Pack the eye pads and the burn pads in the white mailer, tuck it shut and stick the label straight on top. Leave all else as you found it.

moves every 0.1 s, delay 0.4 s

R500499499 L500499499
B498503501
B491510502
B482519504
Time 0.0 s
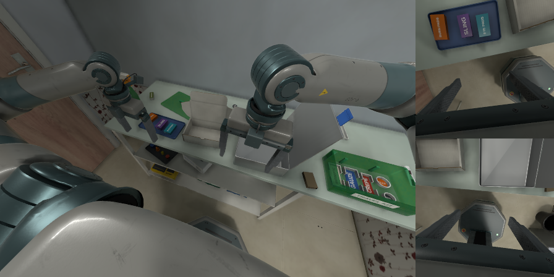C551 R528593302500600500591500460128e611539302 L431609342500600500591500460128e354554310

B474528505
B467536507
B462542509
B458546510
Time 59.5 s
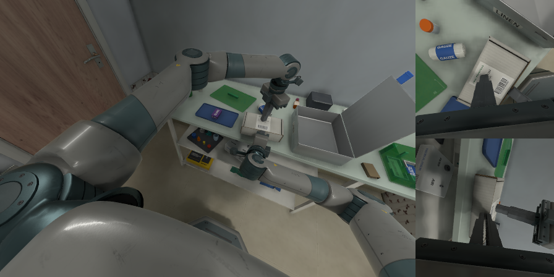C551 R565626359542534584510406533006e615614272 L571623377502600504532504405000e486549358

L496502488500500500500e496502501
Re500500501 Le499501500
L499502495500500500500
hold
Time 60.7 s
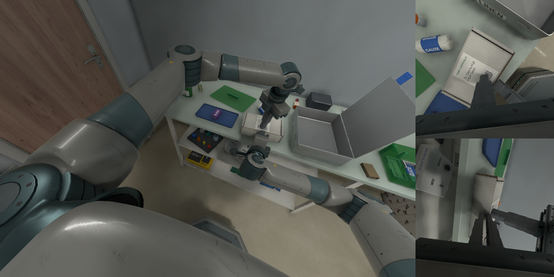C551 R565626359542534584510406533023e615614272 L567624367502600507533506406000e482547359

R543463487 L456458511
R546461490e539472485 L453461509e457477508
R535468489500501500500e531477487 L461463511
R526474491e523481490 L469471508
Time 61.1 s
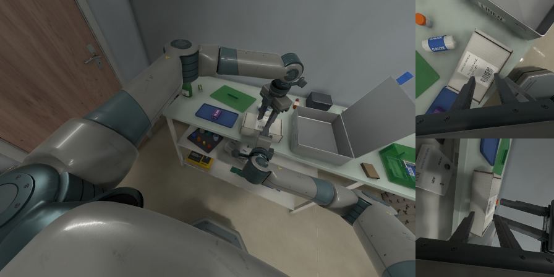C551 R567621354540534585509406534065e620612269 L565615369503600507534506406063e477541361

R516484494 L481482504
R508491497
L496496500
hold
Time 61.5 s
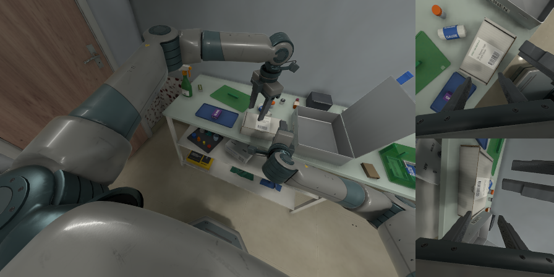C551 R581608350542534584510406533070e631603265 L551602372503600507533506406070e464534363

hold
hold
hold
hold
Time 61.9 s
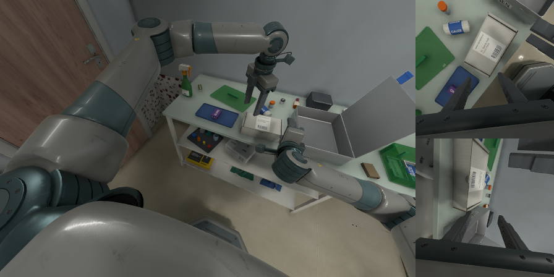C551 R584606350542534584510406533070e632602264 L548600373502600507533505406070e462533363

hold
hold
hold
hold
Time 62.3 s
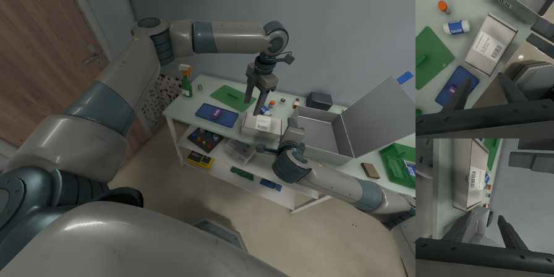C551 R584606350542534584510406533070e632602264 L548600373502600507533506406070e462533363

hold
hold
hold
hold
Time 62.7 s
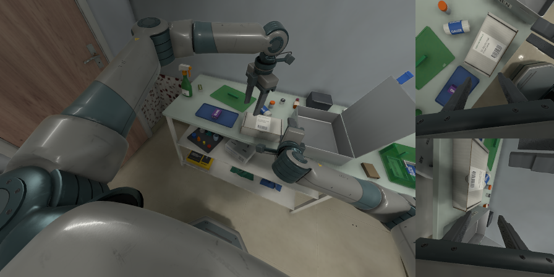C551 R584606350542534584510406533070e632602264 L548600373502600507533506406070e462533363

done
